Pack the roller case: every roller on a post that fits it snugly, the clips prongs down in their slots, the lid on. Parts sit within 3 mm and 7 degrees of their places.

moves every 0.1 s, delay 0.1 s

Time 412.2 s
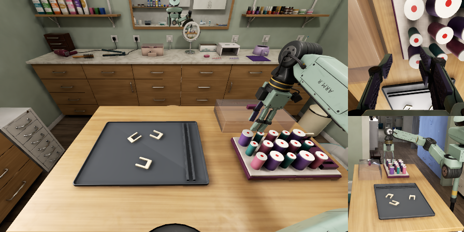C538 R575586348486599499485497401050e583550262

R434504506500510510500
R434504506500510510500
R434504507500510509500
R434504507501510509500e499505511
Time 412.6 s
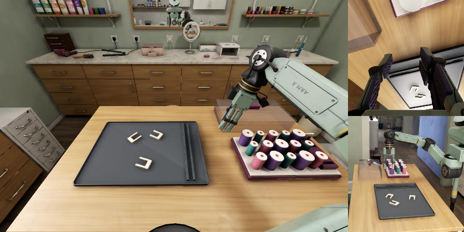C538 R550587350475597501473494404050e583550264

R434503506501509509500
R436503506501508508500
R435504506501507507500
R434505506501505506500
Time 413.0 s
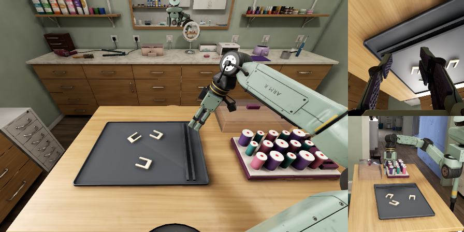C538 R519589353464593507460491409050e582550269

R436505506501504505500e488496527
R437509506501504504500e486496529
R440514506501504503500e484496530
R456518504
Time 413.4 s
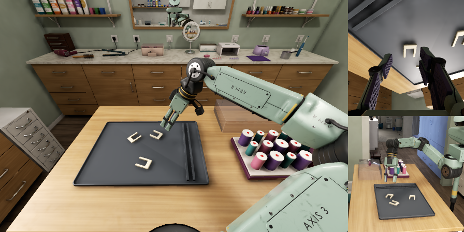C538 R492592355460591510455490411050e576548280

R473520502501501502500
R488514501
hold
hold
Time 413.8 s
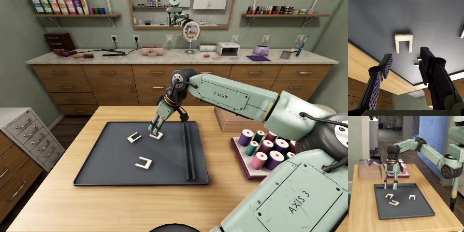C538 R482599356459590511454490412050e573548287

hold
R500509500
R501518499
R501521499
R501519500500499500500
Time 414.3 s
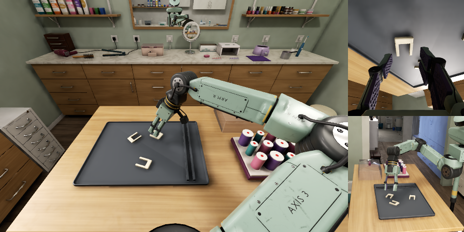C538 R482602356458590511454489412050e573549287

R500513500
R500507500500500500479
R500503500
R500502500
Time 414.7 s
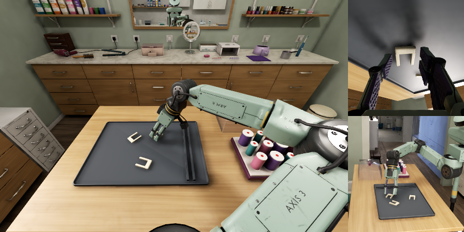C538 R482608356458590511454489412050e574551288

hold
hold
hold
hold
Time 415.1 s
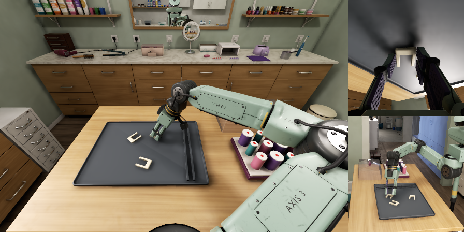C538 R482609356458590511454489412037e574552288

R500489500501499499500
R500479500501497497500
R502479500504489490500
R503484501508481482500
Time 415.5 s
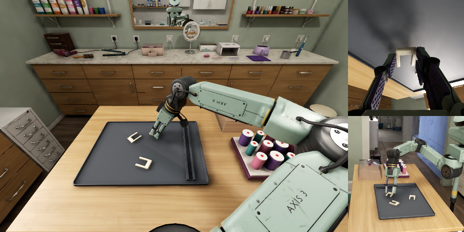C538 R482604356460591511456491411037e573549288

R504490502510478478490e482485516
R505493502510477477500e487503521
R506495502509477477500e487507522
R506496502509478476500e487506521
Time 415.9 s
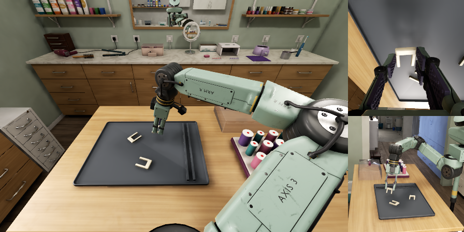C538 R484599357484598515486512402037e567544294

R505497502510478476500e487507520
R506498503510478476500e487502516
R506499503510478475500e486490509
R506499503510478475500e487491508
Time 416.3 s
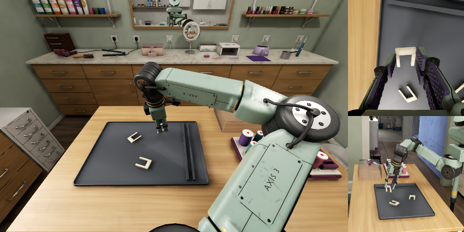C538 R487598358511596528524524406037e561546301

R506499503511480475500e489495508
R507499503511481475500e489491505
R507499503512481474500e488485502
R507500503512482474500e491495505
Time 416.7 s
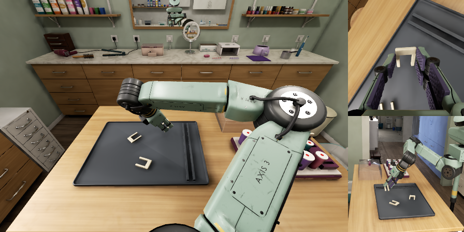C538 R489597359530584546556523421037e556542304

R508502504513484474500e490496506
R509505505514486476500e490498507
R507509503512489480500e492506510
R504513501508493486500e493508511
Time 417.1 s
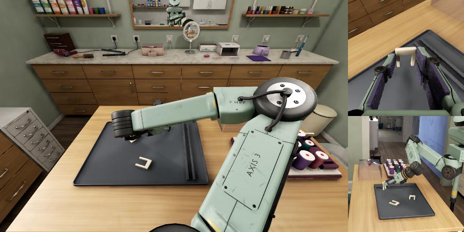C538 R493598361544554572583507444037e552540306

R501510501504496493500
R500503500
R500500499500500500500
hold
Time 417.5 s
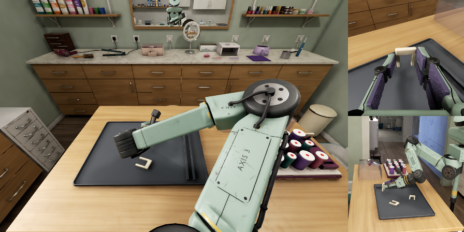C538 R494602361545542579587500450037e550542309

R500501500
R500504500
R500507501
R500508501
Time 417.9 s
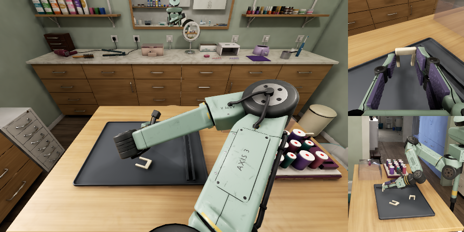C538 R494603361545542579587500450037e550542310

R500508500500501500515
hold
R500502500
hold
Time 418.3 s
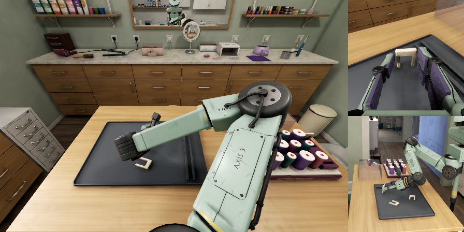C538 R494605361546542578586500450046e549544311

hold
hold
hold
hold
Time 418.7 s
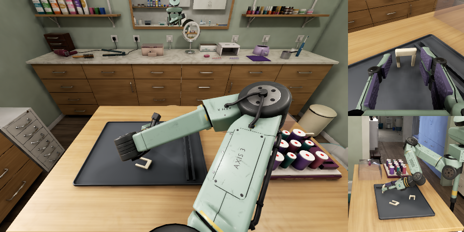C538 R494605361546542578586500449052e549544311

hold
hold
R500486500
R500475500499502502500
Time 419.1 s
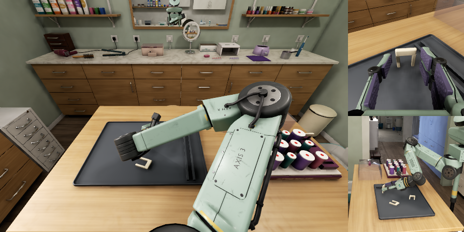C538 R494605361546542578586500450052e549544311

R501476499495511509500
R502484500491520516472
R502490501490526521500e499511507
R502494501491527522500e496500503
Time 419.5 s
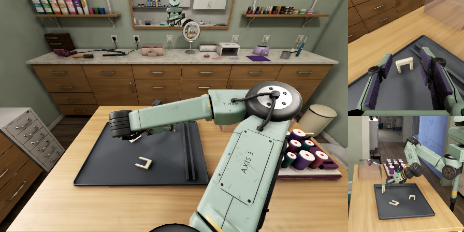C538 R494596361552557564574508433048e551543309

R501496501492527522500e497500502
R501497502493527523500e501499498
R502499503494527524500e504498495
R502498503494527523500
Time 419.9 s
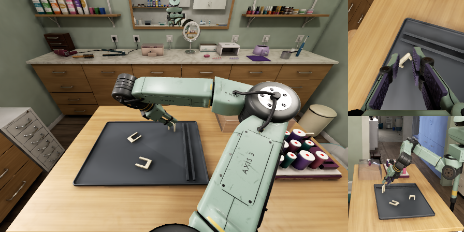C538 R495594362548581534536518408024e550544310

R501498503494527523500
R501499503494526523500e511502492
R502498504495527524500
R502497505495525523500
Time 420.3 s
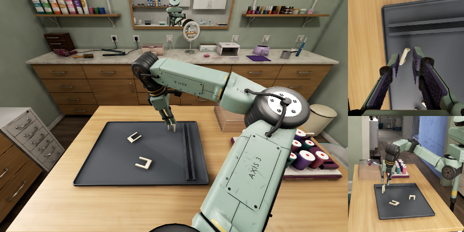C538 R495593363526596511490514401024e554546308

R503498507495521520500
R503499507496517515500e510506493
R501499504498509508500e505498494
R500500501499503503500
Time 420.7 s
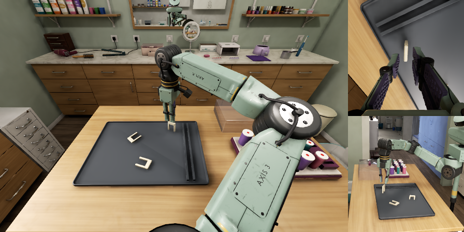C538 R496592366501600500460501408024e560550305

R500500500
hold
R500501500
R500510500
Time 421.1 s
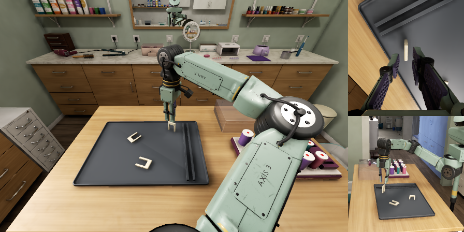C538 R496592366500600500459499409024e560549304

R500519500
R500522500500501500500
R500518499
R500512500
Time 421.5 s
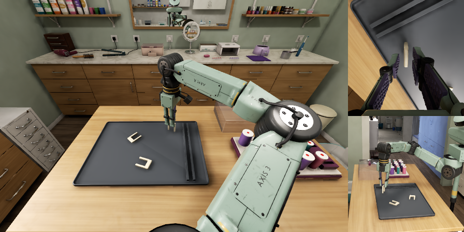C538 R496600366500600500458500409024e561552305

R500507500500500500476
R500503500
R500501500
R500501500
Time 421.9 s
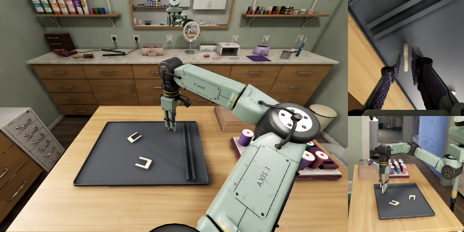C538 R496602366500600500458500409017e562554305

hold
hold
hold
hold
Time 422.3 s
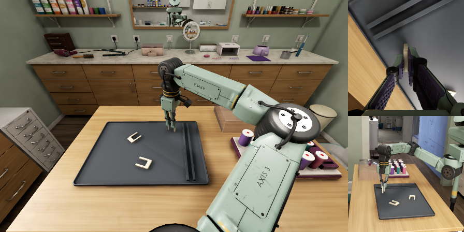C538 R496602366500600500458500409007e562554305

R500487500
R503473499
R514460496501499500500
R528456493501498500500e510486482
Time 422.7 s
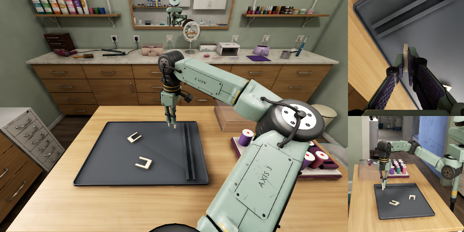C538 R498595365500600500459500409007e561551304

R543464489501497501500
R554477487501497500500
R561487485501496500500e526498460
R561493485502496500500e524495455
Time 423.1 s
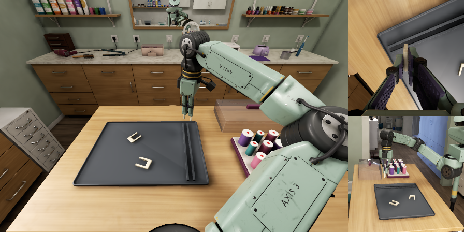C538 R517581361499600502463502407007e569547293

R561496485502495501500e523500456
R561497485503494501500e521509461
R561498485503493501500
R561499485503492501500e514506462
